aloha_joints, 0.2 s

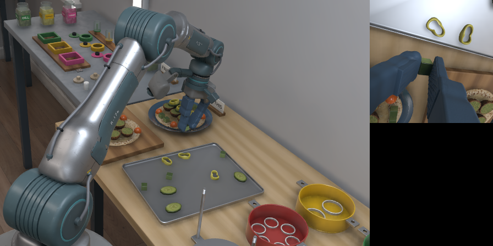R joints -11 47 72 7 71 -61, 642 145 89, -20 7 -98, -91 35 21, 15. Torso joints 167. Base. Camera -392 -594 868, 70 50 -52, 62 -78 9
[-0.190, 0.817, 1.261, 0.117, 1.246, -1.060, 0.17, 0.167, 0.000, 0.000, 0.000]

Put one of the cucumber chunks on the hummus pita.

[-0.272, 0.809, 1.272, 0.132, 1.236, -0.998, 0.14, 0.167, 0.000, 0.000, 0.000]
